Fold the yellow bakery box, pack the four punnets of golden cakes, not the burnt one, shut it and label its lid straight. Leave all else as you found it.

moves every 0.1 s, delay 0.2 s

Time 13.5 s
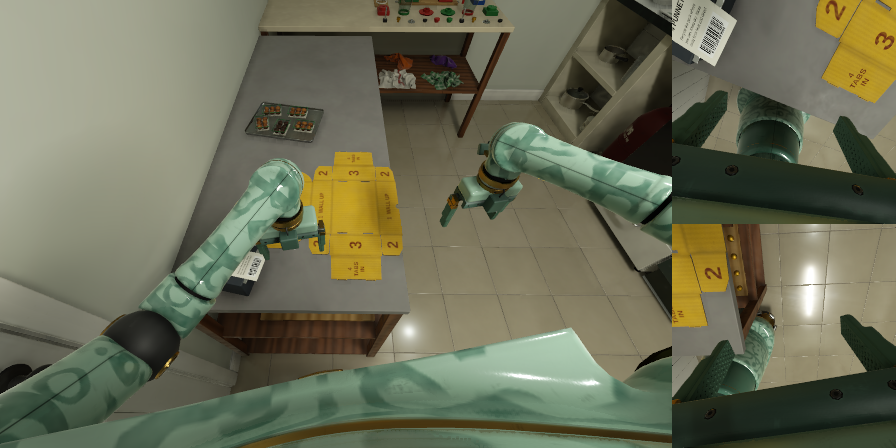C556 R579635345500600500599500517110e618567286 L478638326500600499599500517110e435599270 E490556

hold
B500499501
B499496503
B497493505
B496489508
L501499499 B495485511
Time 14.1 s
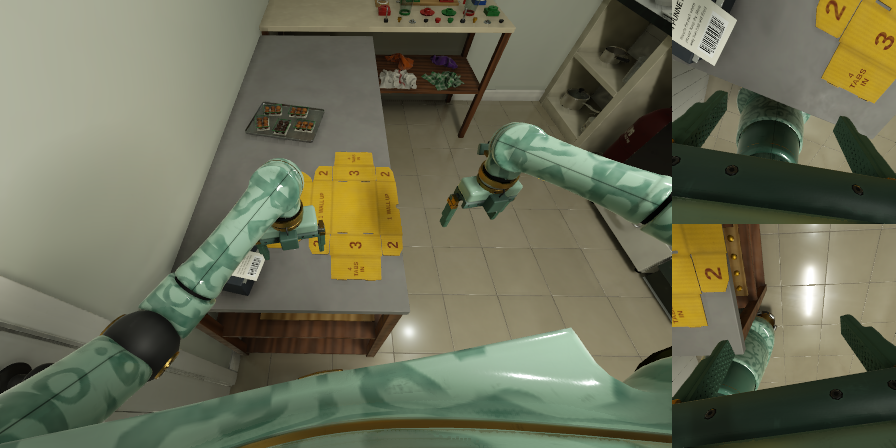C556 R580635345501600500599499517110e618567286 L478638326500600499599500517110e435599270 E490556

B494481513
B492477516
B491474518
B491471521
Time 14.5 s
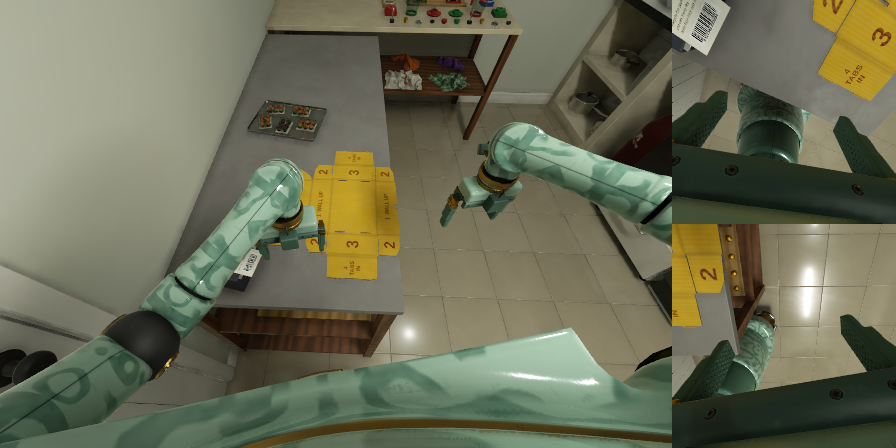C556 R580636345501600500599500517110e617567286 L478638326500600499599500517110e434599270 E490556

R500499499 B490468523
B489465525
B488463526
B487461528
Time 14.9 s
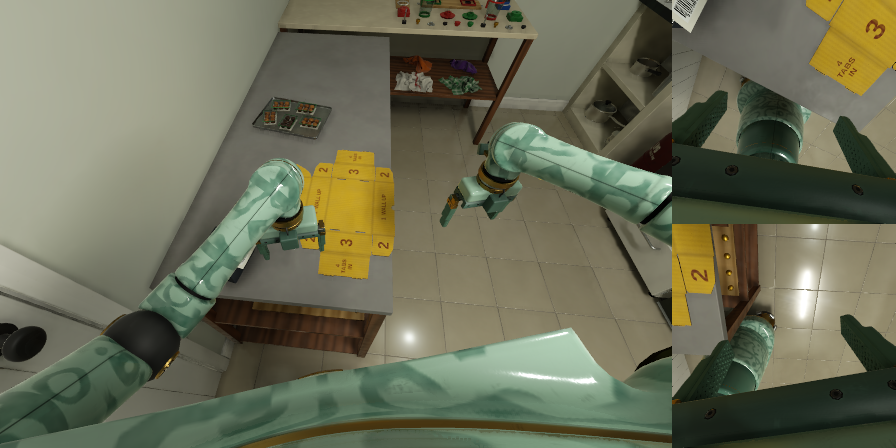C556 R580635345501600500599500517110e618567286 L478638326500600499599500517110e435599270 E490556

B487459529
B487457530
B486455531
B486454532
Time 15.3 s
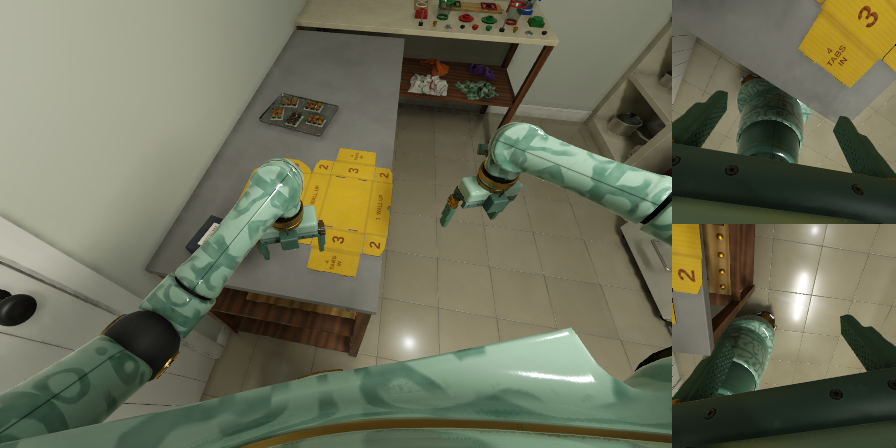C556 R580635345501600500599500517110e616567285 L478638326500600500599500517110e433599271 E490556

B486454533
B486454533
B485454533
B485454533
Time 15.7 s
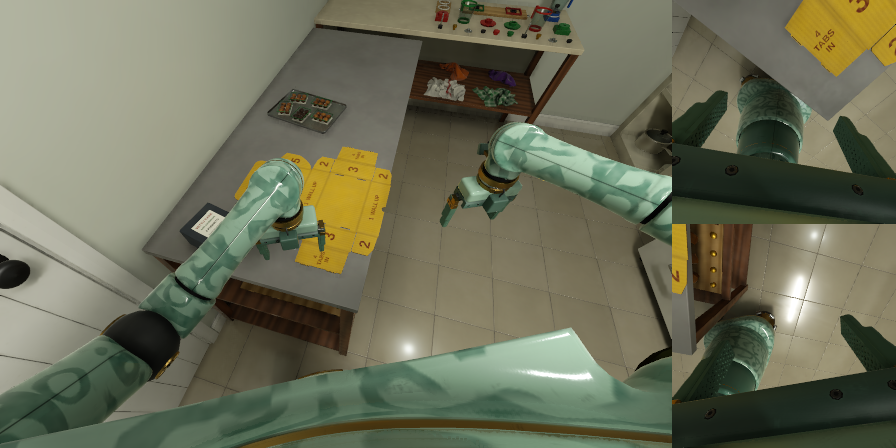C556 R579635345500600500599500517110e616567285 L478638326500600500599500517110e433599271 E490556

B486454532
B486456531
B486457531
B487459530
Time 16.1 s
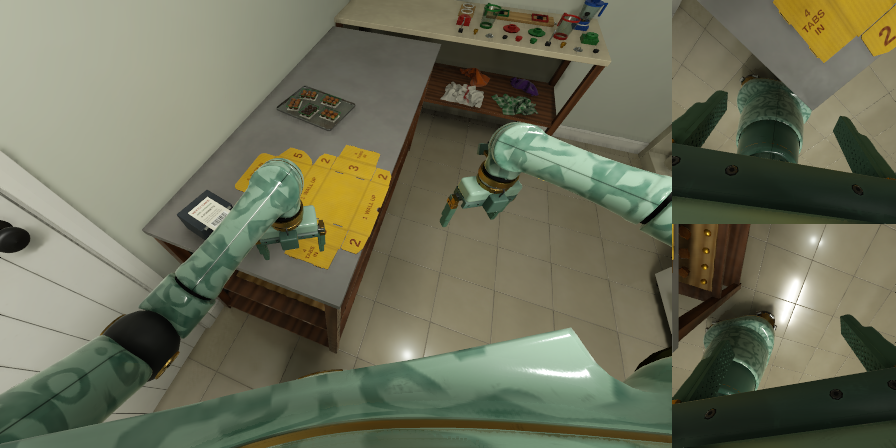C556 R579635345500600500599500517110e616567286 L478638326500600500599500517110e433599271 E490556

B488460528
B488463526
B489465525
B489468523
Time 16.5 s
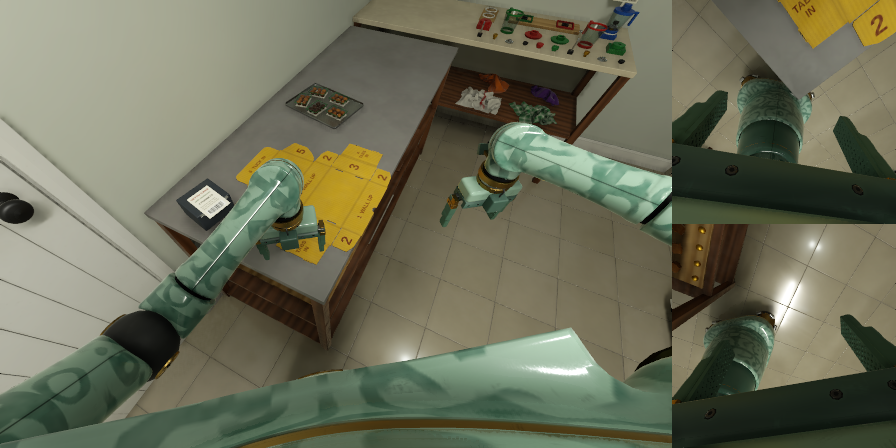C556 R579635345500600500599500517110e618567286 L478638326500600499599500517110e435599270 E490556

B490471521
B491474518
B493477516
B494481514
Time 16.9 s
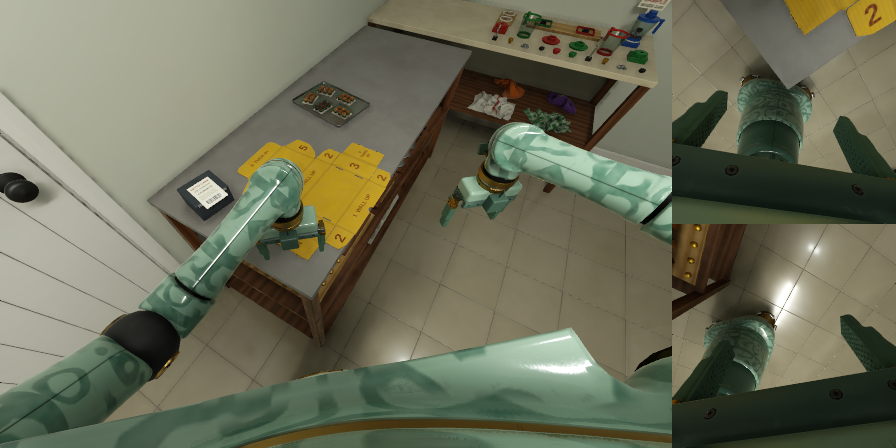C556 R579635345500600500599500517110e617567286 L478638326500600499599500517110e433599271 E490556

B495484511
B496488508
B497492505
B499496503
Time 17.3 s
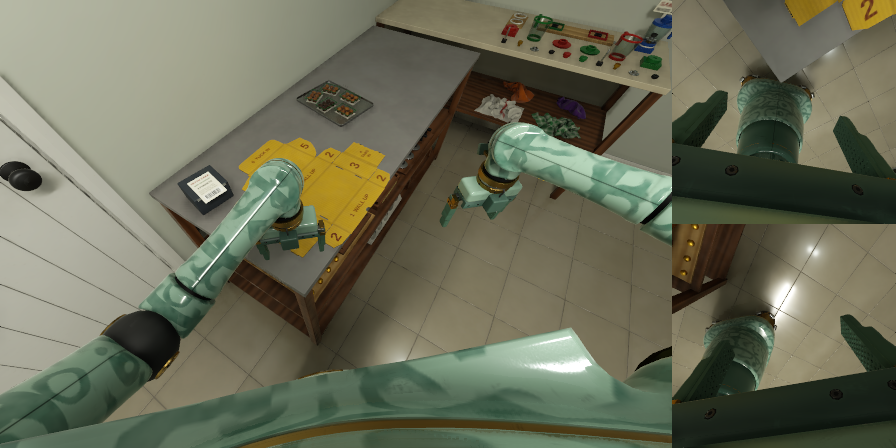C556 R579635345500600500599500517110e618567286 L478638326500600499599500517110e435599270 E490556

B501497502
B503494505
B506488509
B509481514
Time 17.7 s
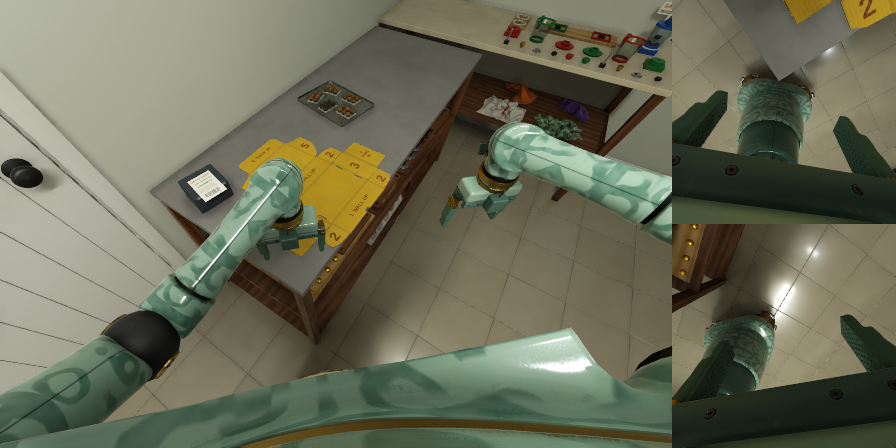C556 R580635345500600500599500517110e618567286 L478638326500600500599500517110e435599270 E490556

B513474519
B516468523
B519463527
B521458531
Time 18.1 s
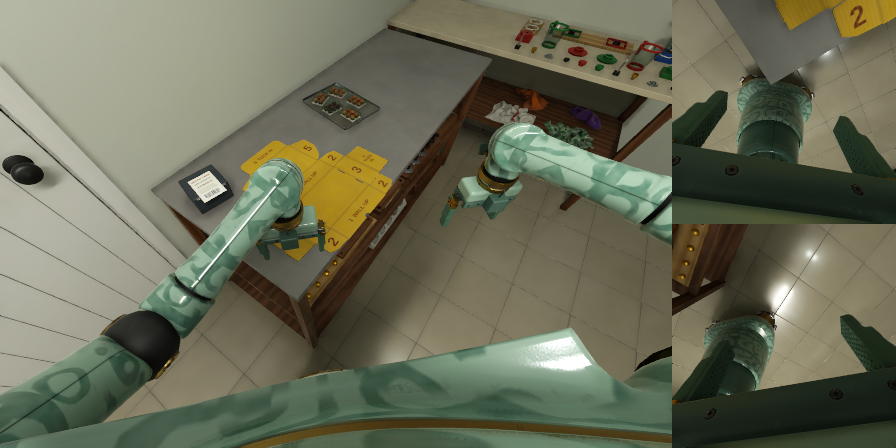C556 R579635345501600500599499517110e617567284 L478638326500600500599500517110e434599270 E490556

B524452535
B527449538
B529445540
B531442543
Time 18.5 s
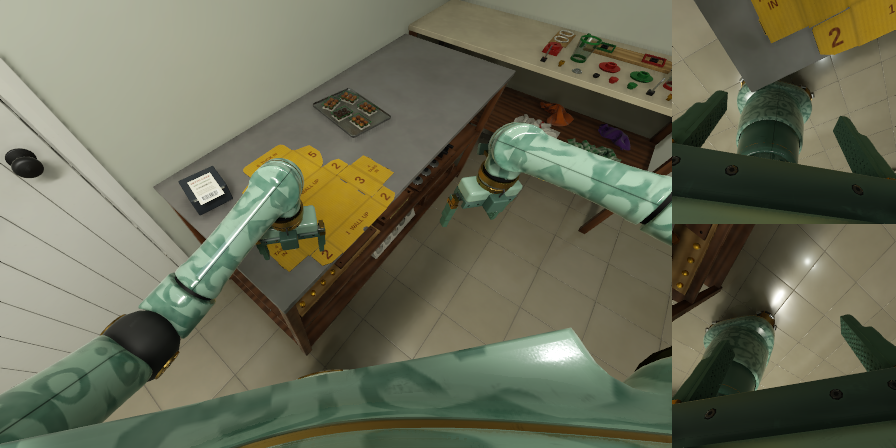C556 R579635345500600500599500517110e618567287 L478638326500600500599500517110e435599270 E490556

B532439545
B533437546
B534436547
B535435548
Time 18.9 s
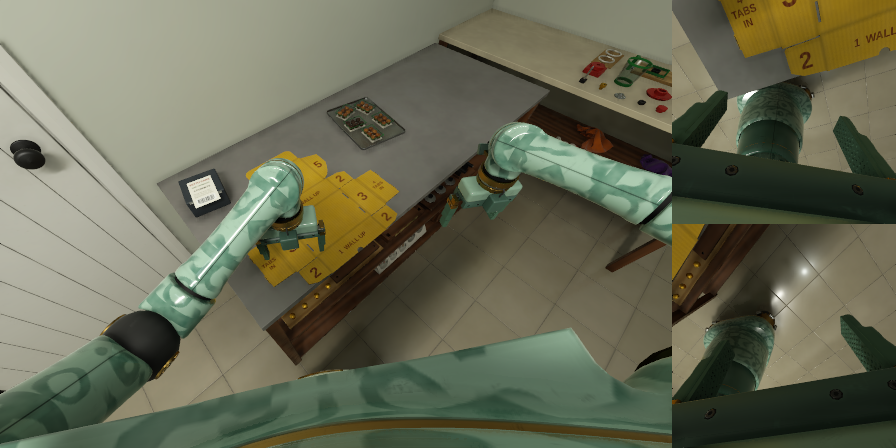C556 R579635345500600500599500517110e616567282 L478638326500600499599500517110e432599269 E490556

B534435548
B534435548
B533437547
B532439545
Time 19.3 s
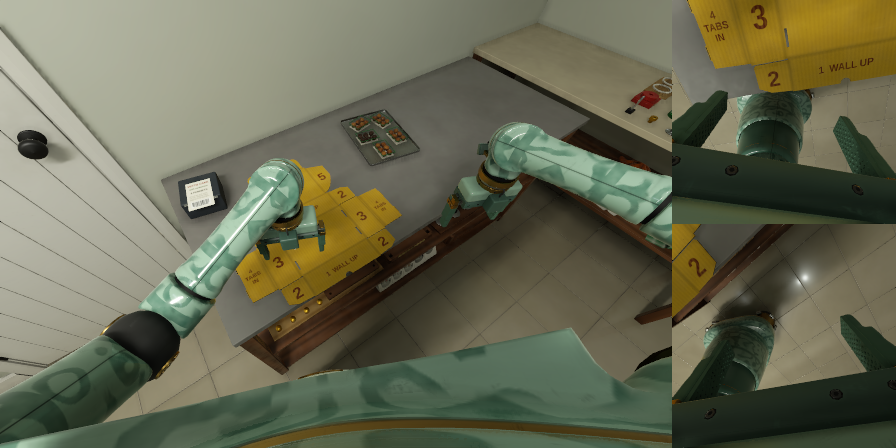C556 R579635345500600500599500517110e618567286 L478638326500600499599500517110e435599270 E490556

B531441543
B529445541
B527448538
B525452535
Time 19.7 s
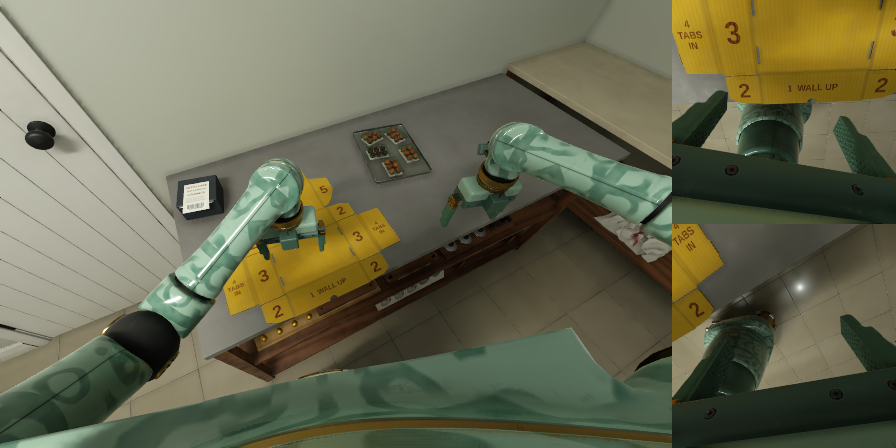C556 R579636345500600500599500517110e617567286 L477638326500600499599500517110e434599270 E490556

B523456532
B520462528
B516468524
B513473519
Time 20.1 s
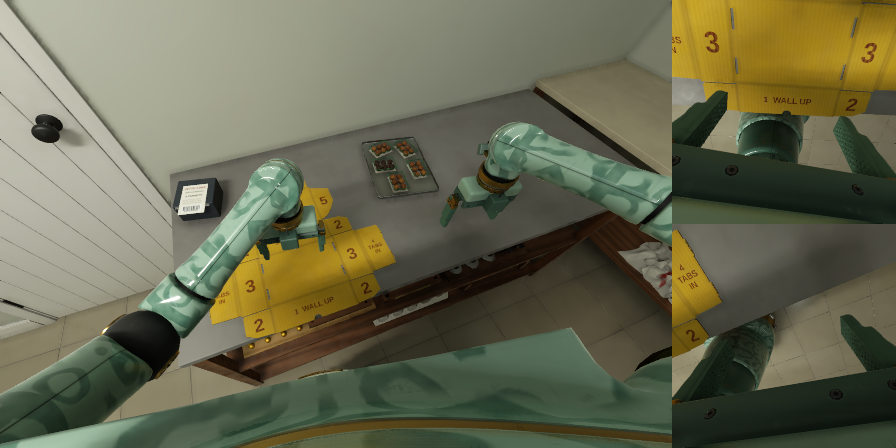C556 R579636345500600500599500517110e616567283 L477638326500600499599500517110e433599269 E490556

B510479515
B507486510
B504493506
hold
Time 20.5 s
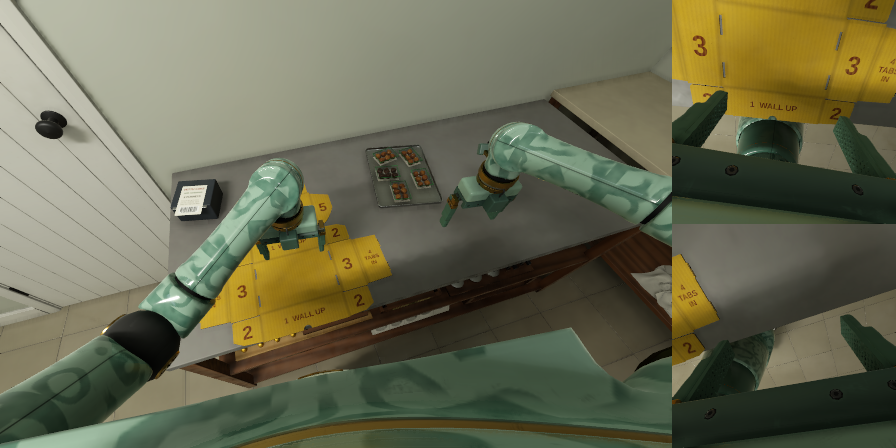C556 R579636345500600500599500517110e617567285 L477638326500600499599500517110e434599269 E490556

hold
hold
hold
hold
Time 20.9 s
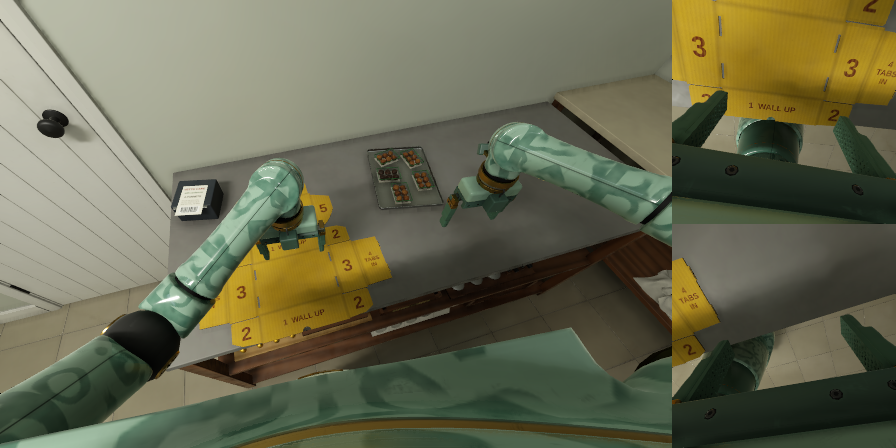C556 R579635345500600500599500517110e618567286 L478638326500600500599500517110e435599270 E490556

hold
hold
hold
R500499500 L500499500
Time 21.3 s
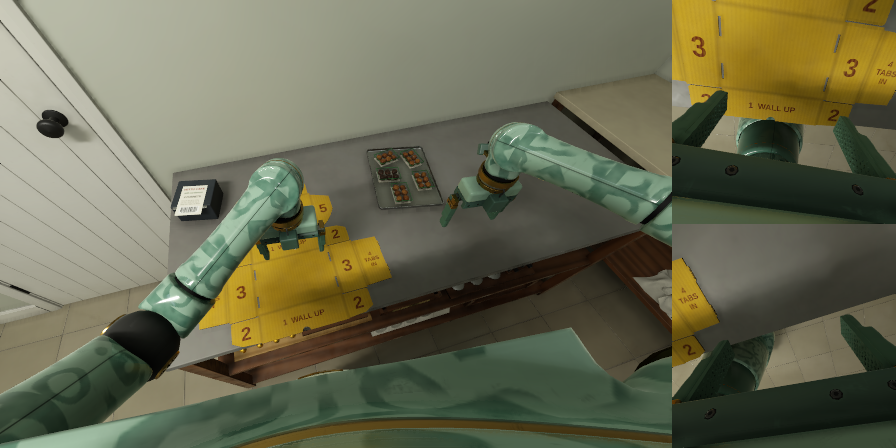C556 R579635345500600500599500517110e618567286 L478638326500600499599500517110e435599270 E490556

Re501502500 Le500504502
Re502504500 Le500507503
Re503505501 Le499509503
R500498500e503505501 Le499509505
Re504507501 L500499500e498510506
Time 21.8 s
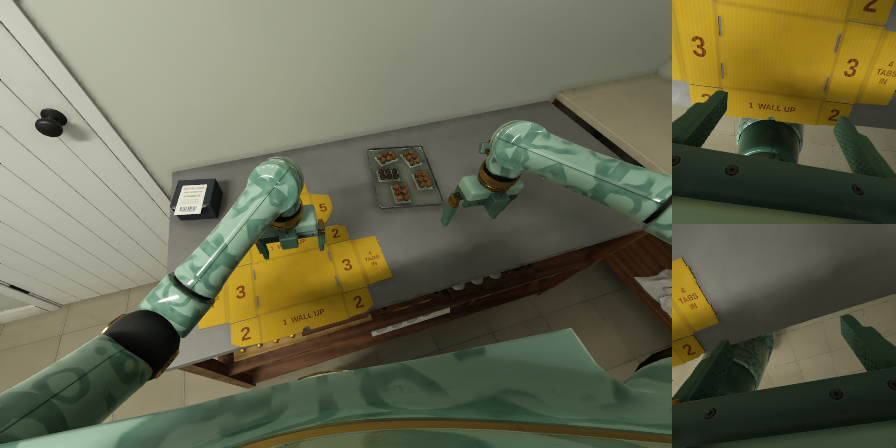C556 R579633344500600500599500517110e619566286 L478636325500600499599500517110e435599270 E490556

Re504508501 Le496511508
Re504509501 Le494511510
Re504509502 L500499499e491510513
Re505510502 Le487508516
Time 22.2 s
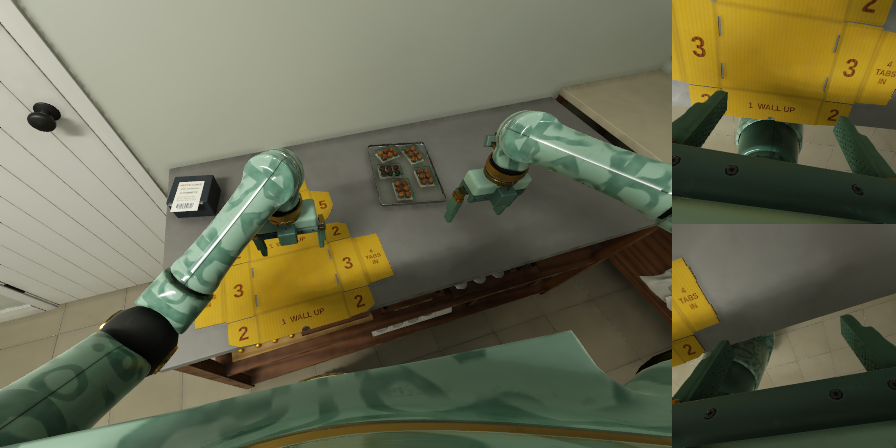C556 R580628343500600500599500517110e620563285 L478631324500600500599500517110e434598271 E490556

Re505511502 Le484505519
R500499499e504512502 L500499500e483503520
Re504511502 Le483502520
Re504511502 Le484501520
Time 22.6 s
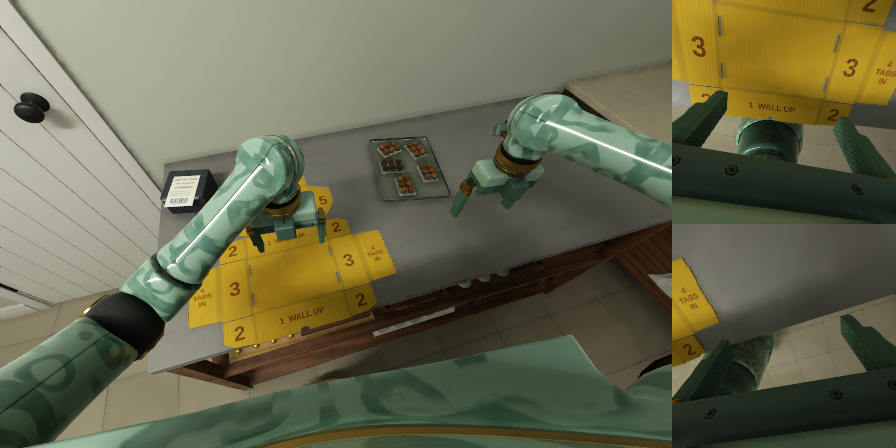C556 R580619341500600500599500517110e623559284 L478621322500600500599500517110e428592277 E490556

Re504512503 Le485501520
Re503512503 Le486500520
Re503512503 Le488500519
Re503512503 Le489500518
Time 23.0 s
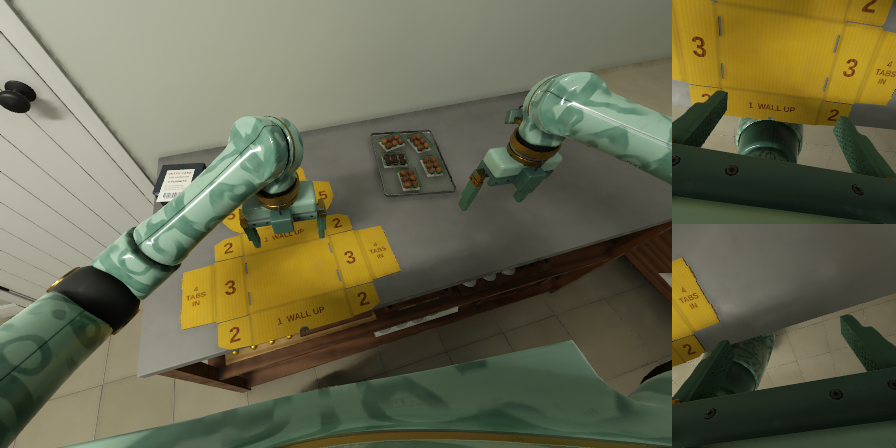C556 R580609338500600500599500517110e625555282 L479612319500600500599500517110e422584283 E490556

Re503513503 L500500499e490500517
R501500500e503513503 Le491500516
Re502512503 Le492500516
Re502512503 Le493501515
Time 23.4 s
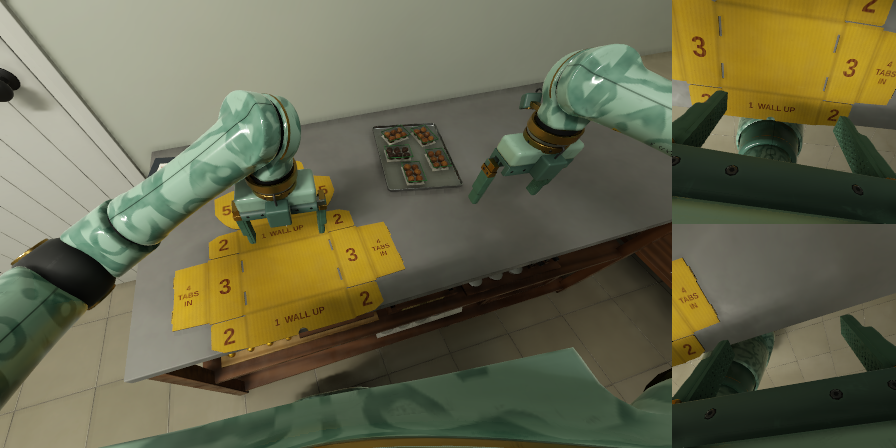C556 R581601336500600500599500516110e626551280 L479604317500600500599500517110e419576286 E490556

R500500499e502513504 Le494501515
Re501512503 L500500500e495500513
Re501509503 Le496500510
Re501507502 Le497501507
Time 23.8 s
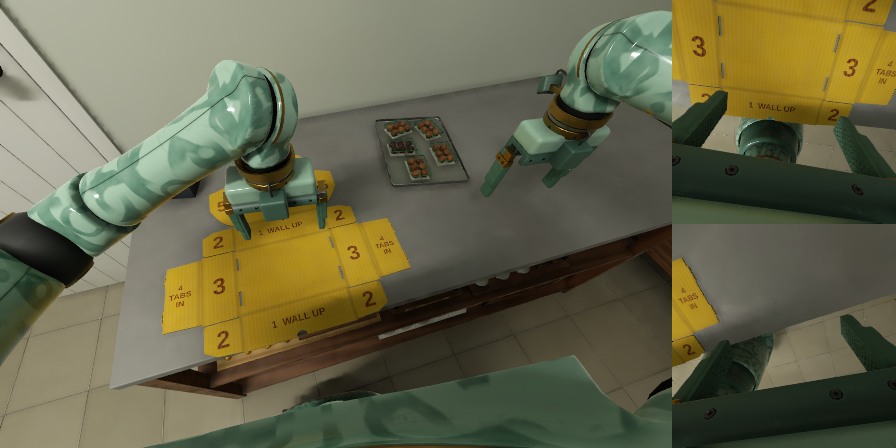C556 R582593332500600500599500516110e628547278 L480595313500600500598500517110e417567289 E490556

hold
R500501500e500505502 L500501499e499501504
Re500504501 Le499501503
hold
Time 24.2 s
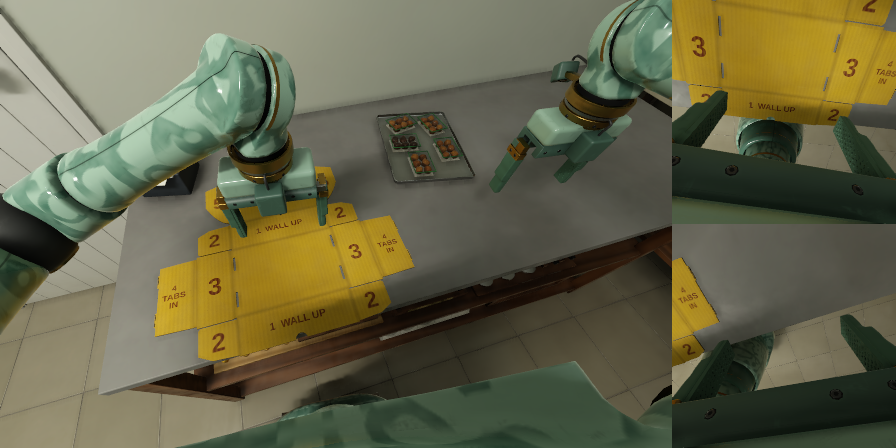C556 R582588330500600500599500516110e629545277 L480590311500600499599500517110e416562290 E490556

hold
hold
hold
hold
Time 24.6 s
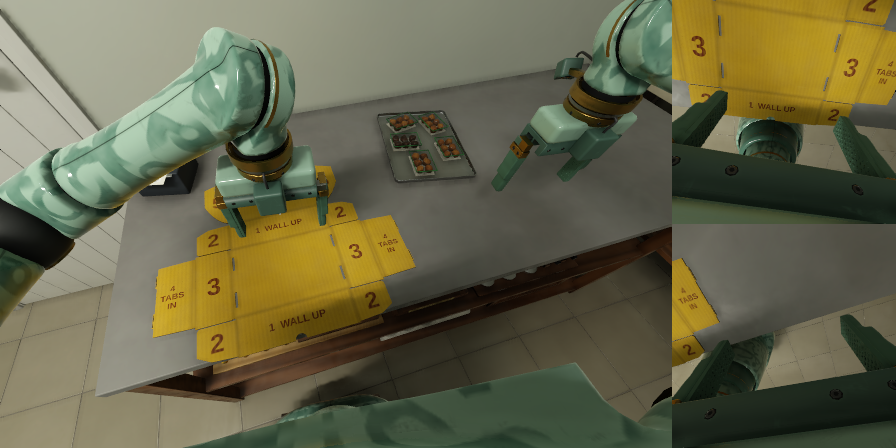C556 R582586330500600500599500516110e629545277 L480589310500600499598500517110e416561291 E490556

E505502
E525507
E552514
E571519
E568519
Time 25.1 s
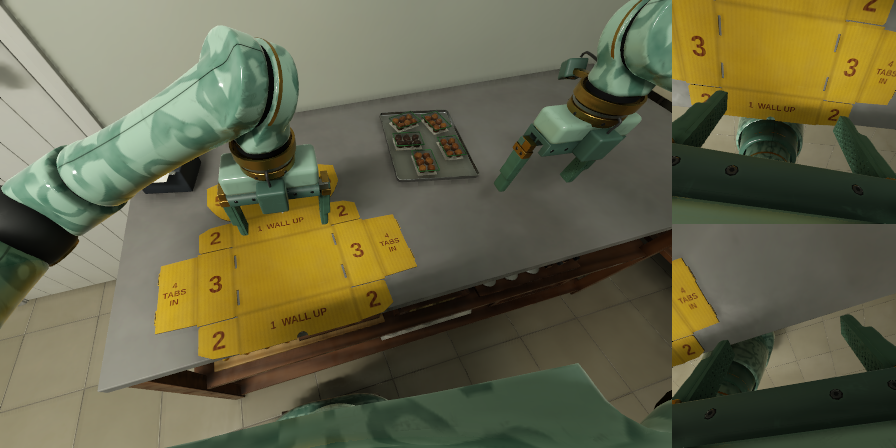C556 R587586326500600500599500511110e631545271 L484589312500600499599500512110e419561295 E493557

hold
hold
hold
hold
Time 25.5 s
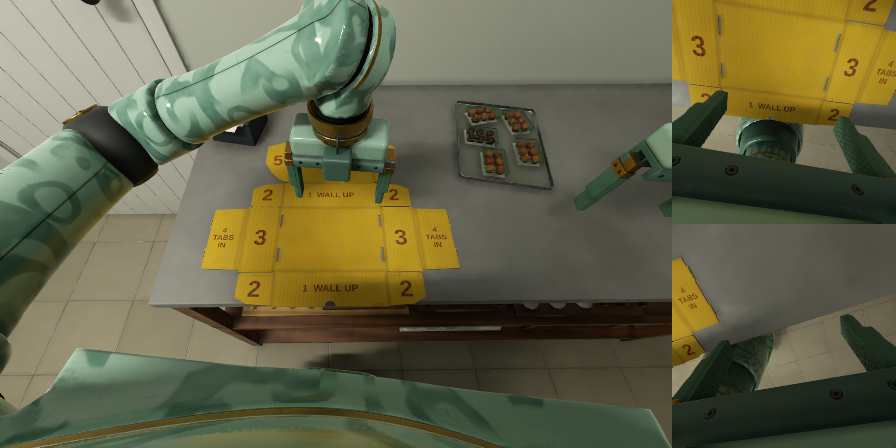C560 R607585302500600500599500486110e636544238 L504588314500600499599500487110e437560314 E507561

hold
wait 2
R478507502501488501485 L490509507502517498478e487510496
R457515504502475501471 L480519513503533497460e474521491
R446518506503470502500 L474525516503540496460e468526486
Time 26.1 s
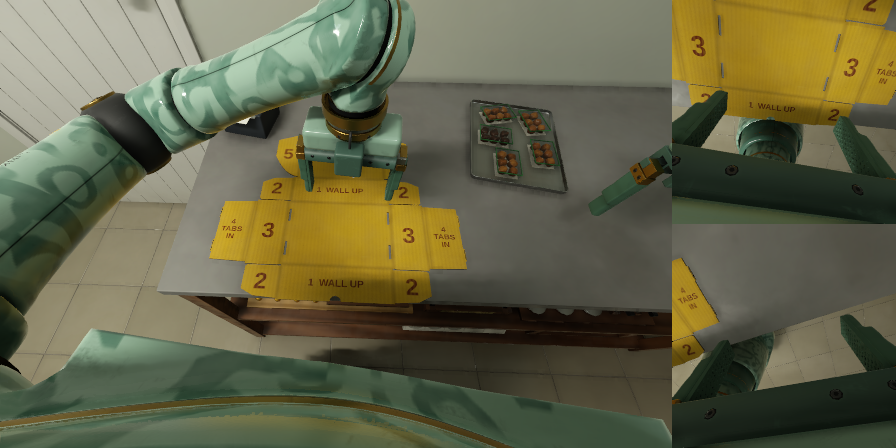C561 R608585301500600500599500486107e635545237 L505588314500600500599500483110e436561315 E508561

R447518506503470502486 L474525516503541496463e468524484
R448518505503470502500 L475524515504541496500e469522483
R448518504503471502485 L476524515504541496463e473523480
R447517505503471503500 L477525515504541496500
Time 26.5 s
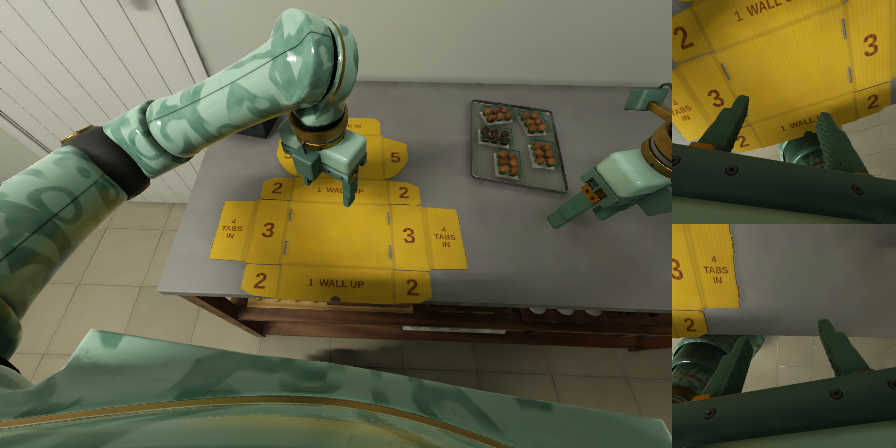C561 R588592303497600503597502524067e632552245 L496597320506600502578496438058e426569310 E508561

R447518505503470503486 L478527515505541496479
R448518505503470502500 L482533515504539497500e501540467
R447518504503470502486 L488540516504536497500
R448518505502471502500 L502545513503523498500
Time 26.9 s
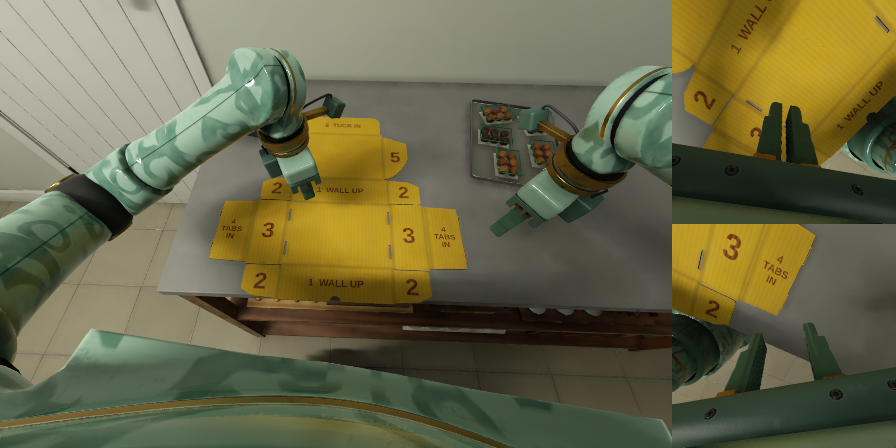C561 R566600305492600504578503563038e623563258 L487607327514599501530497405000e417581300 E508561

R448518505502471503486e460530521 L514544508502510500500
R449519504503471503500e458531517 L513528503
R449520504503472503490e456530513 L506510500
R451524505503475502500e455529507 L502500500
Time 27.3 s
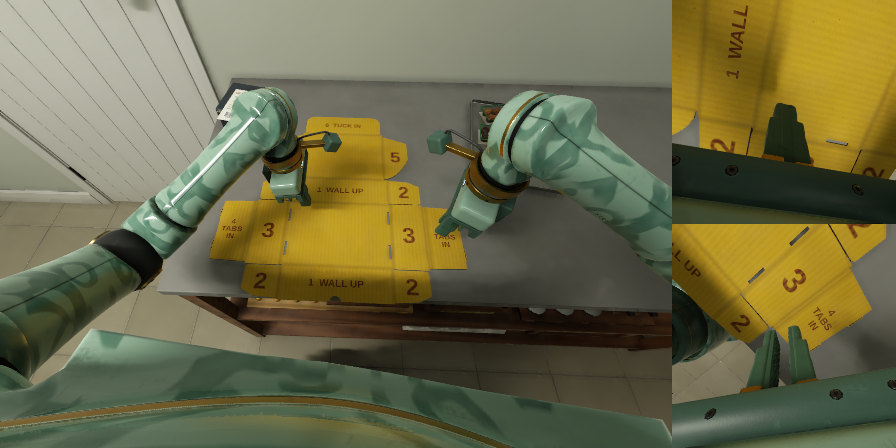C561 R544608308487599503544503590010e608575269 L486625332517598499495500400000e425595288 E508561

R455530506502480502500e455529500 L501499500500500499500
R464539507502489501500e459530492
R473542508501496500500e466527487
R486528505
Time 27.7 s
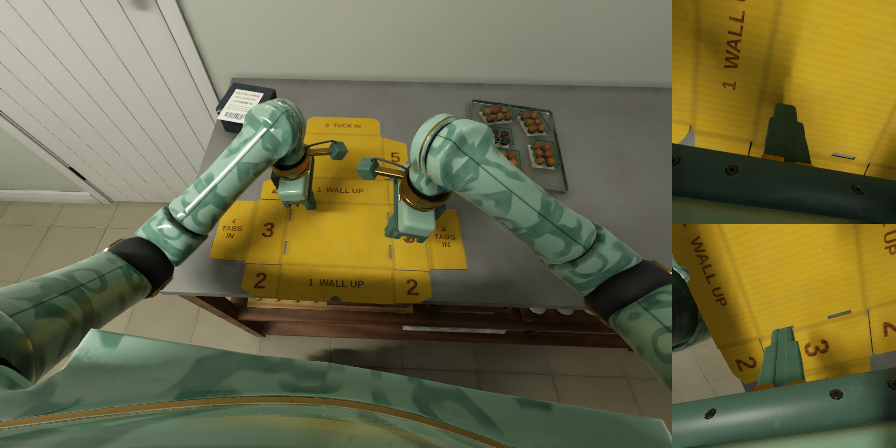C561 R524618310483599501509501600000e590587273 L488628333517598499495500400000e427597287 E508561

R496510502
hold
hold
hold
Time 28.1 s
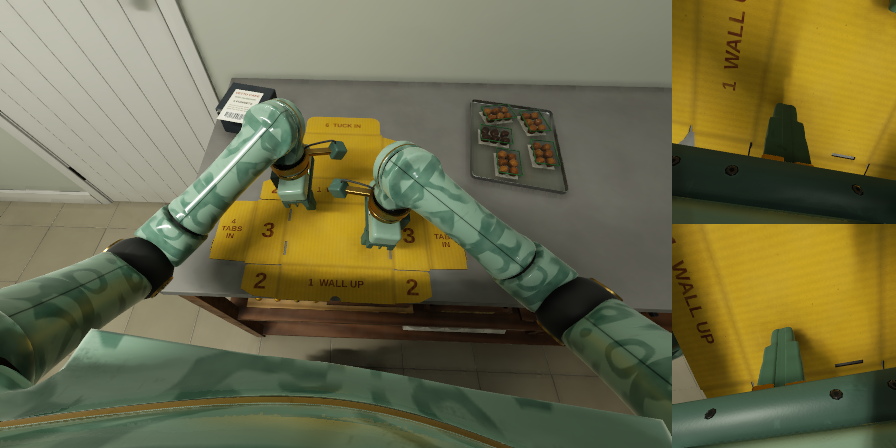C561 R516630312483599501505500600000e580594270 L488628333518598499495500400000e427597287 E508561

hold
R500507500 L500507499
R500514500 L500514500
R500515500 L500515500
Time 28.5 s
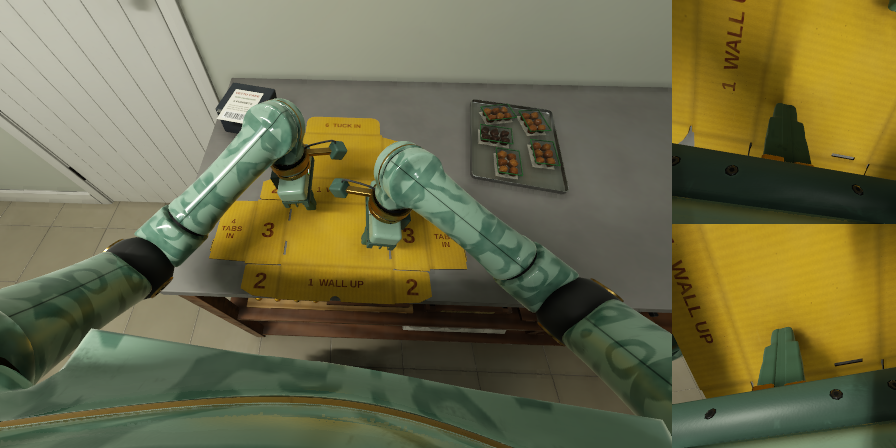C561 R516630312483599501505500600000e580594270 L488628333518598499495500400000e427597287 E508561

R500512500 L500512500
R501512499500500500500 L500508500
hold
hold
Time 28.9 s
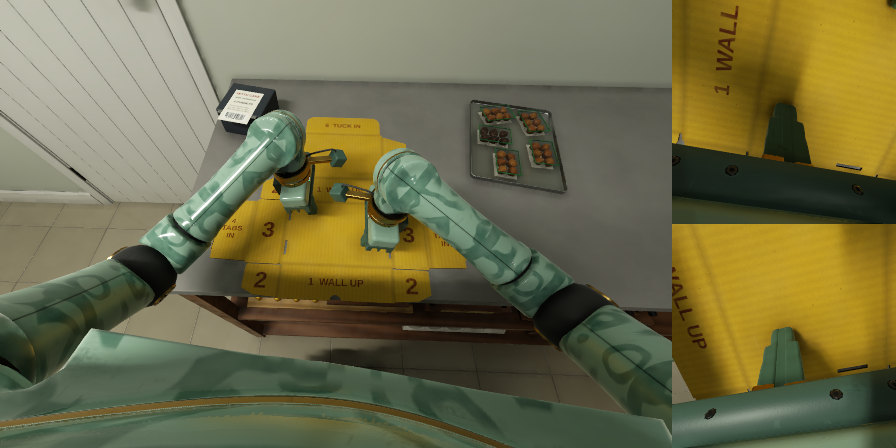C561 R516634314483599502505499600000e579596269 L488633334518598500495501400000e428599286 E508561

R507510491 L507506492e506506494
R513507485 L513505486
R513507485 L513505486
hold
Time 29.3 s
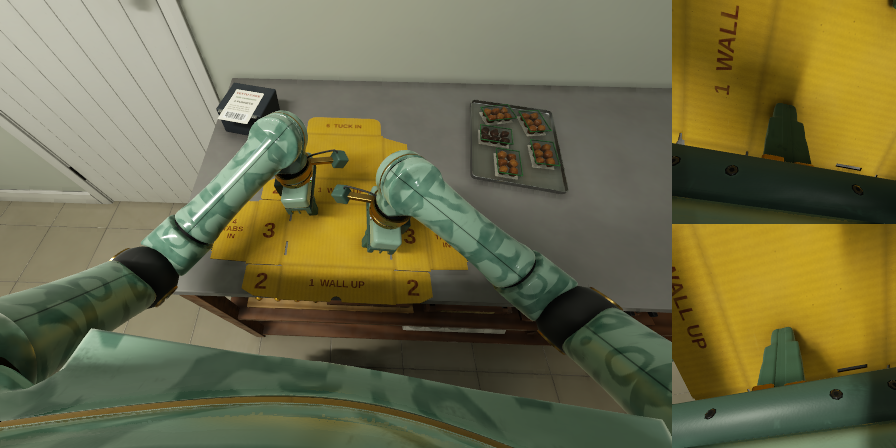C561 R519633310483598502505498600000e583596266 L490633331517598500495501400000e430600283 E508561

R503507496 L503505496
hold
R502504496499500499525
R501490491
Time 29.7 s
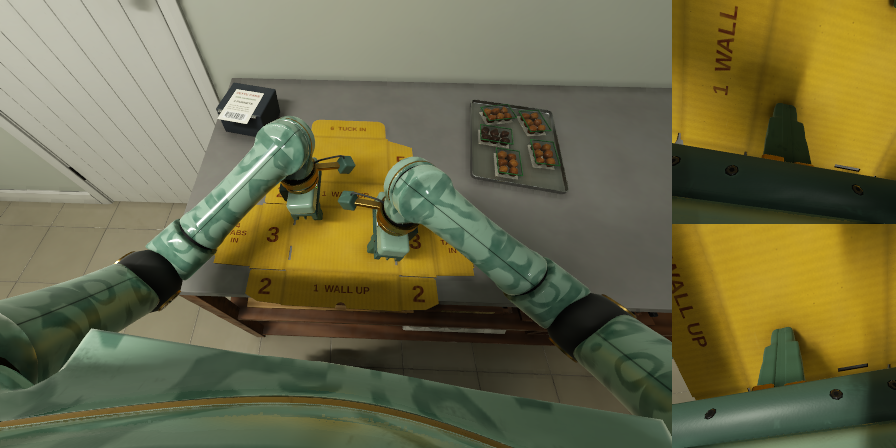C561 R520633309483598502505499600000e584596265 L491633329517598500495501400000e430600283 E508561

R498475486501500498540e505492509
R494471485505501495535e501489514
R491478482507501492540e496489516
R489486480509501491536e492489517 L501507499
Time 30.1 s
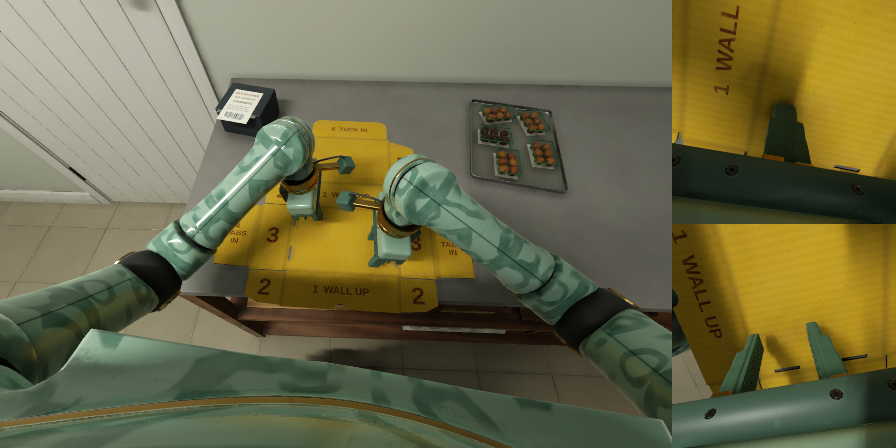C561 R519627305485599504505497600059e585595267 L491633329517598500495501400000e430600283 E508561

R488494479509501491524e491488519 L501508499
R491508477507501492500e491497508
R494519477504501495500
R496516484502500498500
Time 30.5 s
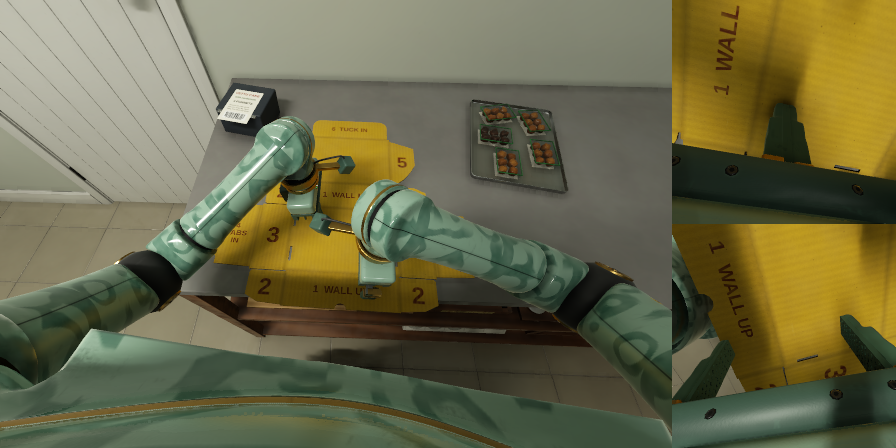C561 R514622297498599517505483598110e583590274 L491633329518598500495501400000e430600283 E508561

R499506494
hold
hold
hold
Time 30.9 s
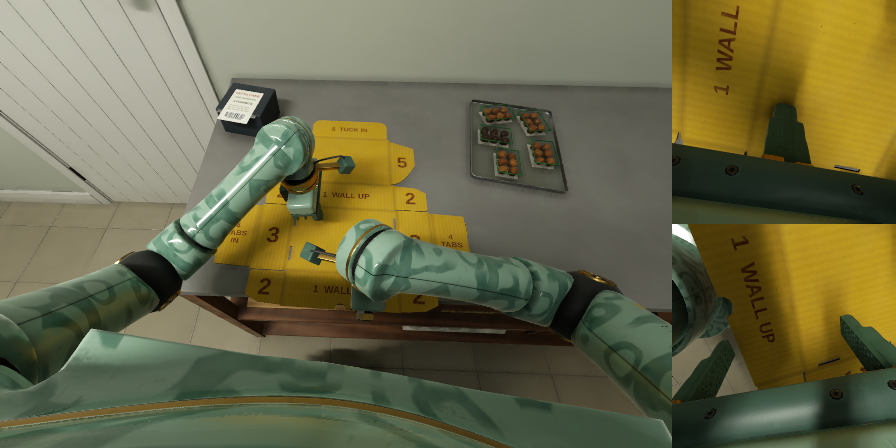C561 R513627291501598520505480598110e581593272 L491633329517598500495501400000e430600283 E508561

hold
R500501502
hold
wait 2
R500508499500501500500
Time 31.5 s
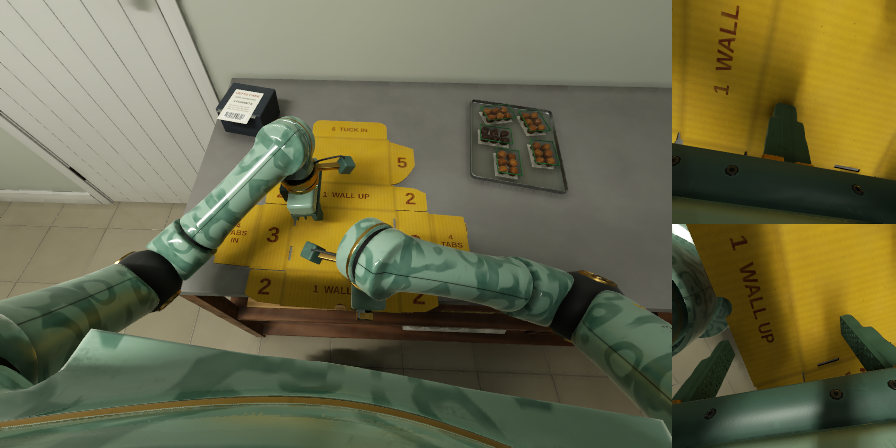C561 R513627291501598519505481598110e581593271 L491633329517598500495501400000e430600283 E508561

R500517497
R501521499500501500500
R501519502
R500511506
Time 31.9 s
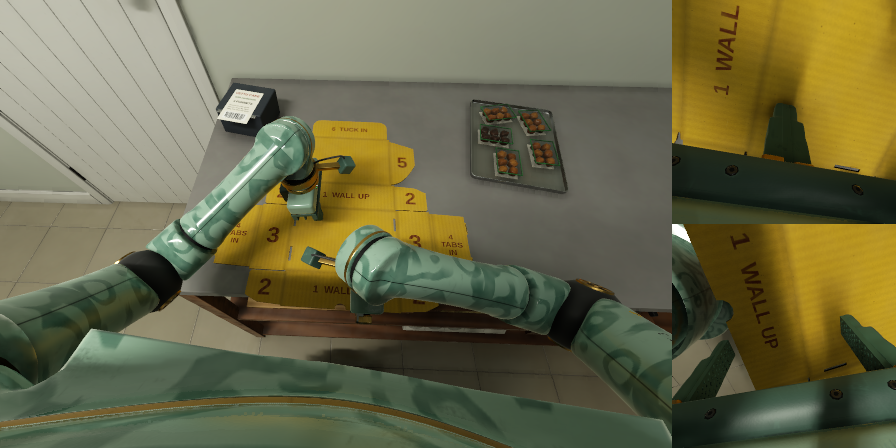C561 R513633290501598519506481598110e581596268 L491633329517598500495501400000e430600283 E508561

R500501508
R500491508
R500484505501500500487
R500479505502500500500
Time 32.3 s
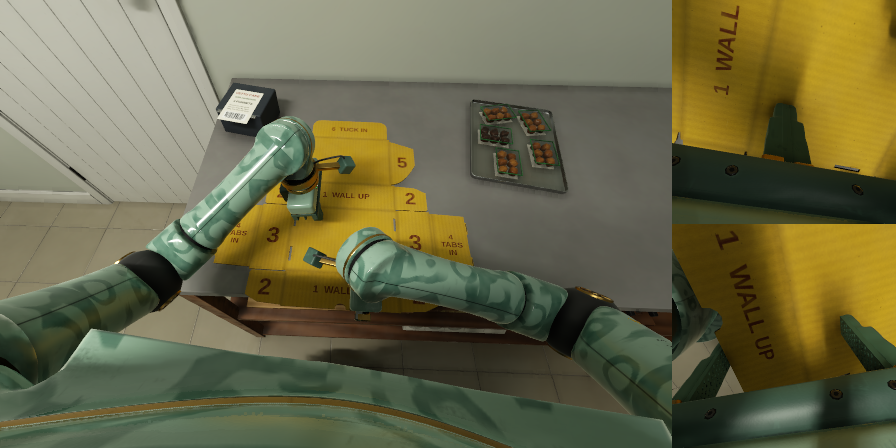C561 R513635292501598519506481598110e581596267 L491633329517598500495501400000e430600283 E508561

R500477506504500501460
R499476507503499508461e508497500
R500477511501498515468
R501484514497497519500
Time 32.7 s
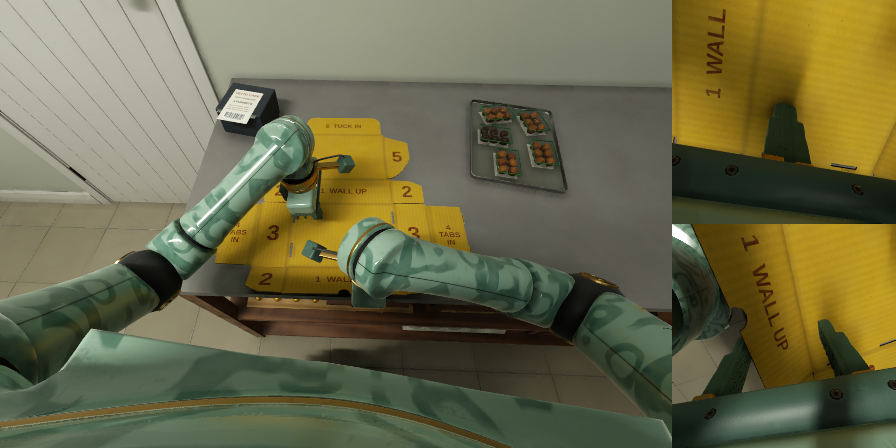C561 R513627293500598522505478598059e581593271 L491633330517598500495501400000e430600284 E508561

R501491520494497520500
R501497525491498516500
R502503528490499511500
R503511528493500506500
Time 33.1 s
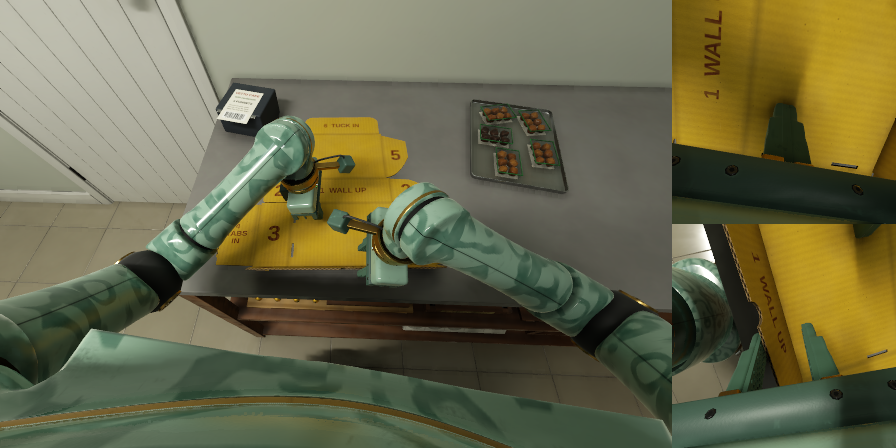C561 R513621299473595515506486599037e589594265 L491633330518598501495502400000e430600283 E508561

R502516525
R502512516
R501506506
R501496494
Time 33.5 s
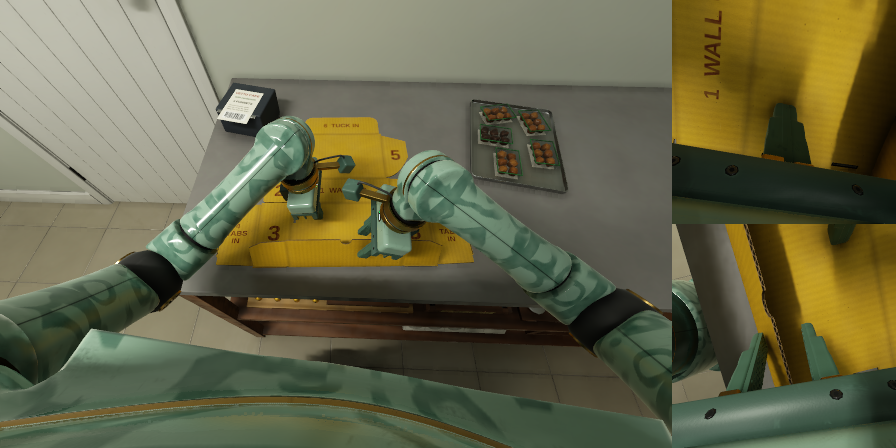C561 R514625309466594507506495600036e588593266 L491633330518598501495502400000e430600283 E508561

R500490484502500499497
R498491479502500497500e502500498
R496497476499500494495e497500501
R494504476495501491500
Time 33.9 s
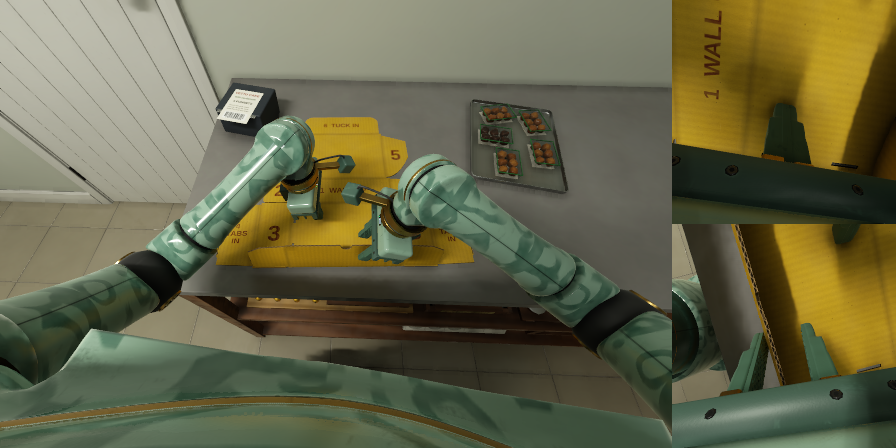C561 R513623304468594509506493600033e590593265 L491633330518598501495501400000e430600283 E508561

R494508479493501490485
R496506487495500493500
R499503495498500497485
hold
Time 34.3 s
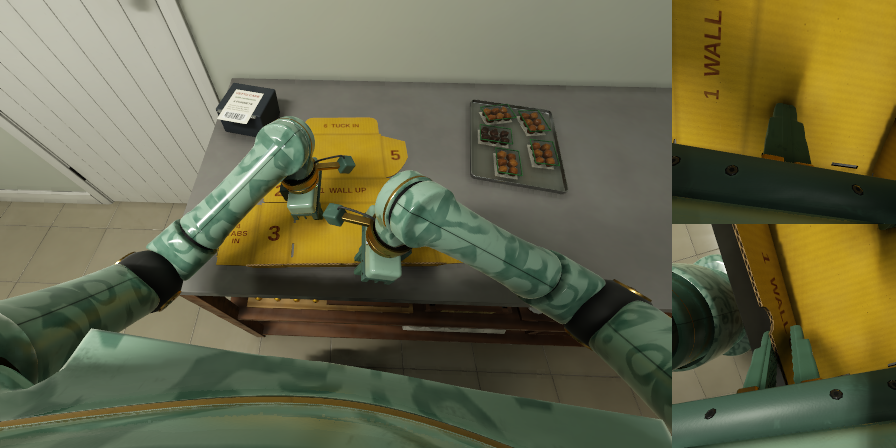C561 R511625296478598502507499600015e587592268 L491633330518598501495501400000e430600283 E508561

hold
R501503497
hold
hold
L489487504498498500510
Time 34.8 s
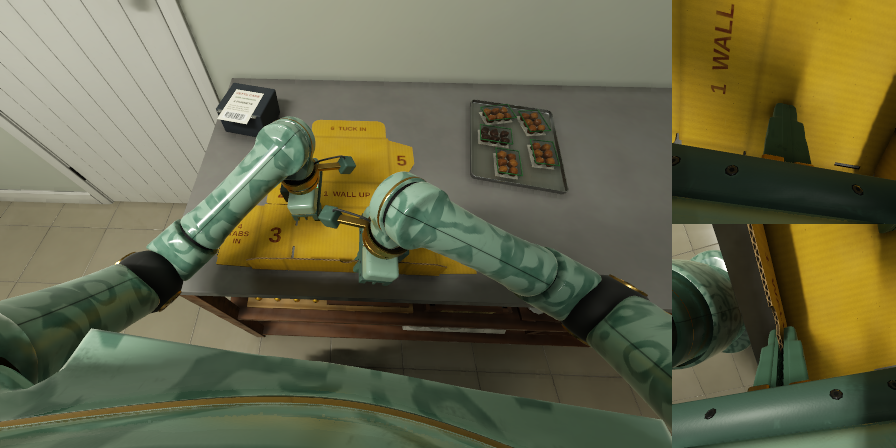C561 R511624297480598504506497600003e586592270 L492633329518598500495501400000e430600283 E508561

L479467510495496498534
L471458517488491492500
L466462520480485488533
L463466522475480485500
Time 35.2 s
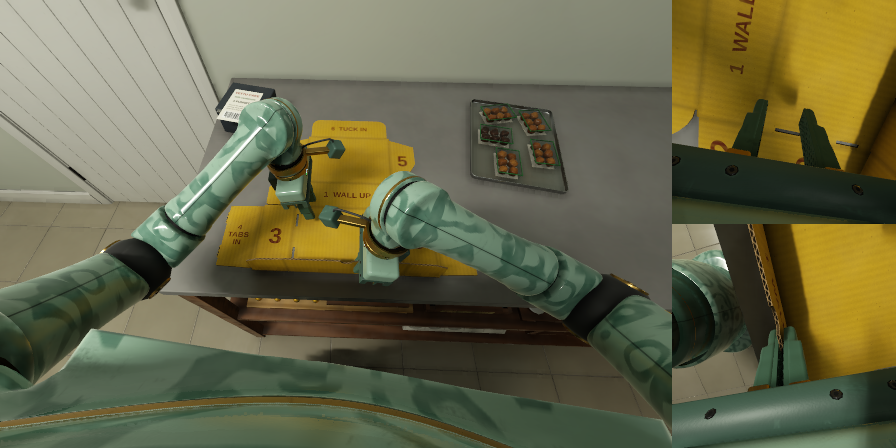C561 R511624296480598503506498600003e586591270 L484623332523597493501492400034e423594289 E508561

L463469523473478483532e473474515
L464473523472478483500
R500501499 L466476522472478483514
R500489499 L470484517473478483500
